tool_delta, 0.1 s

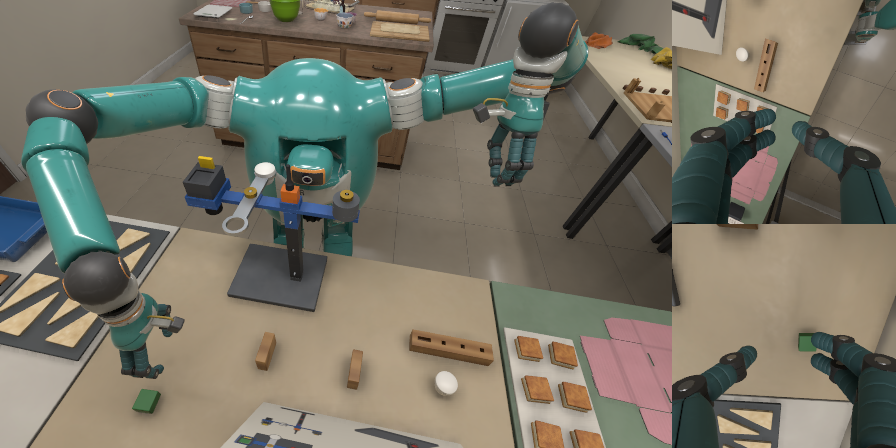R -305 627 257, 1 100 1, -6 1 -100, 52, tips 0 -35 146, 12 34 146, -12 34 147. L 325 383 499, 2 98 -20, -7 21 98, 15, tips 0 16 145, 12 -16 147, -12 -16 147. Base. Camera 805, 3 73 68, 100 -4 0

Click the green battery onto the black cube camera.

R469526550499499503501t500500500i500500500m500500500 L500500500t500500500i500500500m500500500
